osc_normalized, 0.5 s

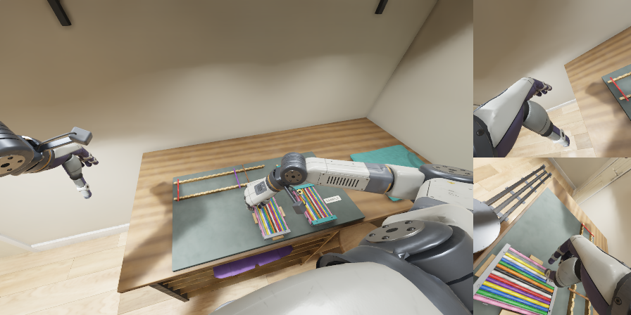R 369 -228 865, 9 -12 -99, 25 96 -10, 3, tips 14 35 124, 15 62 126, 7 43 72, -10 40 64, -22 40 57. L 545 201 1069, 0 0 -100, -100 0 0, 96, tips 15 12 123, 21 -106 124, 4 -106 125, -13 -107 122, -28 -104 102. Base. Camera 122 -34 1429, 64 -30 -71, -42 -91 0

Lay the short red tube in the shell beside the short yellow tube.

[0.481, 0.473, 0.023, 0.052, 0.050, 0.000, 0.97, 0.000, 0.000, 0.000, 0.006, -0.014, 0.000, -0.006, 0.000, 0.010, 0.001, 0.000, 0.010, -0.005, -0.001, 0.010, 0.000, 0.000, 0.000, 0.000, 0.000, 0.000, -1.00, 0.000, 0.000, 0.000, 0.000, 0.000, 0.000, 0.000, 0.000, 0.000, 0.000, 0.000, 0.000, 0.000, 0.000, 0.000, 0.000, 0.000, 0.000]
